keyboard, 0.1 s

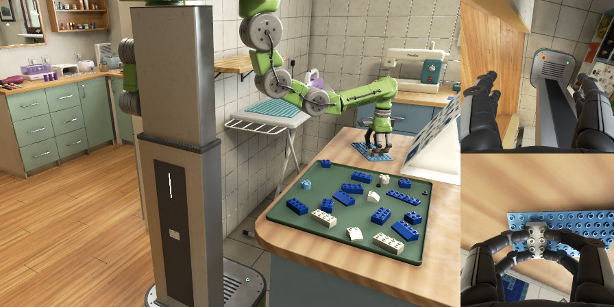R 584 527 1298, 0 100 0, -6 0 100, 19, tips 18 -18 130, 18 17 130, -18 16 130, -18 -17 130. L -182 471 1467, 0 100 0, 93 1 -38, 126, tips 18 74 147, 18 -74 147, -18 -74 147, -18 74 147. Base. Camera 549, 0 38 93, 100 1 0

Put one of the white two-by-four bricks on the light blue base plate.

R> a11 s9 q4 x15
